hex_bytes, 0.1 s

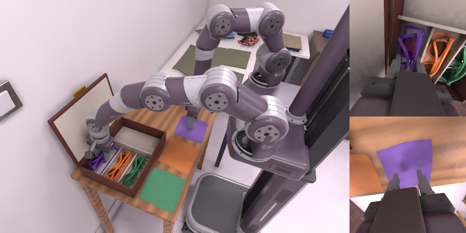R 131 764 738, -1 100 1, 37 -1 93, 49. L -264 759 522, -12 99 4, 92 13 -37, 37. Base. Camera 813, 4 70 71, 100 -5 0

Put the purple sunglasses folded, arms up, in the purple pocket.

8008008008008008007B28008038148008008009E5800800800
